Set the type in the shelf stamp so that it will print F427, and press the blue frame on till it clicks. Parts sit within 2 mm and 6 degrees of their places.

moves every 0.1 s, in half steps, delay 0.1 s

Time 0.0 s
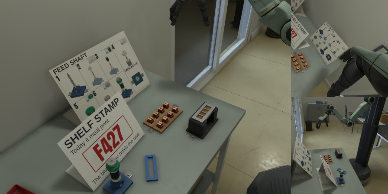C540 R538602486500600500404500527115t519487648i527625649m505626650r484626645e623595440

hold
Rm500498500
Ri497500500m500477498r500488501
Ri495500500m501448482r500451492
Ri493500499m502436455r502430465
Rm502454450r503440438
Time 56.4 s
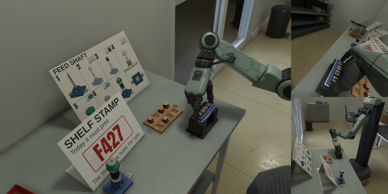C540 R545666423515598486438499422067t523497649i520613650m508554576r486552568e624641424

hold
hold
R500500500500500500500
hold
hold
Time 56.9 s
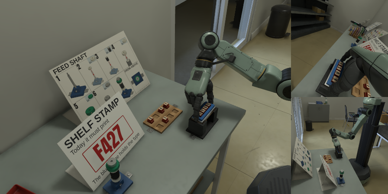C540 R545666422516598486438499422067t522498649i520613650m508554576r486552568e624641424

hold
R500500500
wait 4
R498502500t500526501i502475501
R496504502502500500500t500502500i500498500
R496506502t500499500i500501500
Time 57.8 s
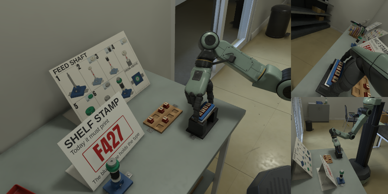C540 R545666422516598486438499422068t522497649i520613650m508554576r486552568e624641423

hold
Rt499500500i499500500
R500502500500502498500i499500500
R500502500t499497500i500503500
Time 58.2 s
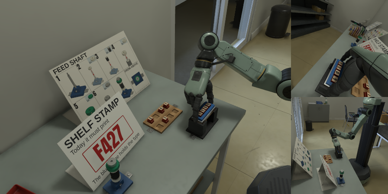C540 R545666423516598487438499422072t523494648i520616650m508554576r486552568e624641423

R500502500500500500500t498495500i500506500m500499506r500498505
Rt497493499i500509498m500499507r500499506
Rt498497499i500505499m500500507r500499506
Rt499499500i500501500m500500507r500499506
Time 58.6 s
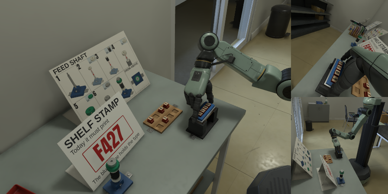C540 R545666423516598487437500422081t520488648i519623649m508553582r486551573e624641423

R500500500i500501500m499499506r500498505
Rm499499505r500498504
hold
Rm500500501r500500501
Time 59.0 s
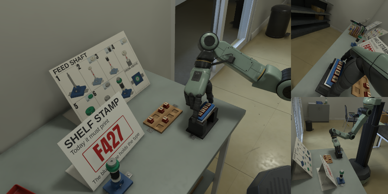C540 R545666423516598487437500422081t519488648i519623649m508552588r487549578e624641423

Rr500500501
hold
hold
R500498500
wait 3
R500492500502500502500
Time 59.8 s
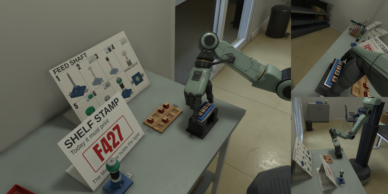C540 R545666423516598487437500422080t519488648i520622649m508552589r487548580e624641423

R502476498506500506500
R498456502510500512500
R488434510515500520500
R478426517519500525500
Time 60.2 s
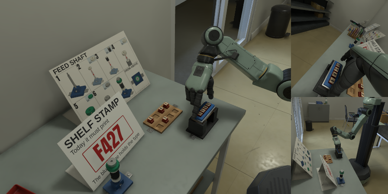C540 R544659423509599493437500422080t519488648i520622649m508552589r487548580e624641423

R467434525521500525500
R465450527517500520500
R475466521512500514500
R486480512506500508500
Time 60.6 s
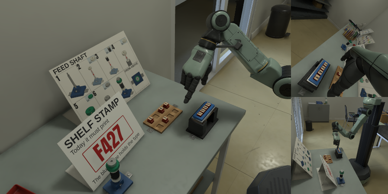C540 R537645429491599507437500422080t519488648i520622649m508552589r487548580e621639424

hold
hold
hold
hold
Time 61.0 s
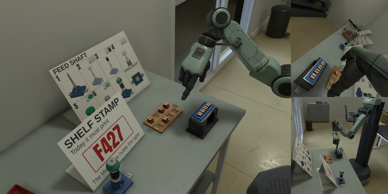C540 R535644430489599508437499422080t519488648i520622649m508552589r487548580e620638425

hold
hold
hold
hold
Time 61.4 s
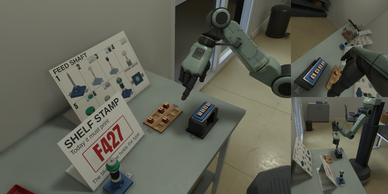C540 R535644430489599508437499422080t519488648i520622649m508552589r487548580e620638425

hold
hold
hold
hold
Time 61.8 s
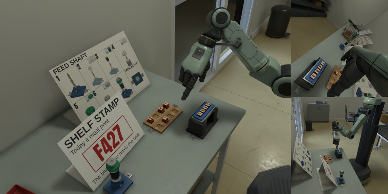C540 R535644430489599508437499422080t519488648i520622649m508552589r487548580e620638425

done
